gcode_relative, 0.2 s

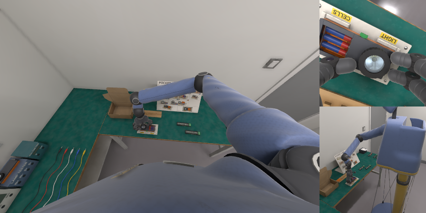R 538 101 42, -1 -1 -100, -21 98 -1, 50, tips 0 -37 160, 15 36 162, -15 36 162. Base. Head -5 55. Camera 129 -10 934, 57 -5 -82, -9 -100 0

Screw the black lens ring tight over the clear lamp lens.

G91 G1 X0.0 Y1.2 Z-0.3 A0.0 B-0.1 C21.6 S50.0
